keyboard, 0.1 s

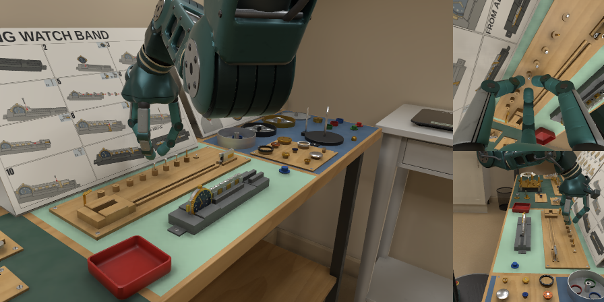R -129 236 637, 0 100 0, 80 0 -59, 14, tips 0 -16 153, 13 8 153, -13 8 153. Base. Camera 295, 1 35 94, 100 -3 0

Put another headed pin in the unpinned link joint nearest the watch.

> f9 s1 x1
